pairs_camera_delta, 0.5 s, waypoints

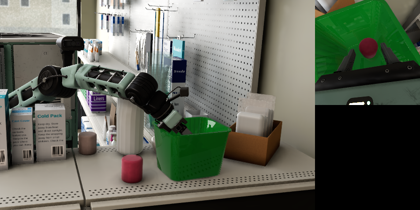R 108 107 1203, 69 68 24, 21 13 -97, 67. Camera 477, 4 -97 -23

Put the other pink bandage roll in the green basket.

position x=-14 y=-87 z=-36 rotation rx=+2.0 ry=+2.6 rz=-7.5
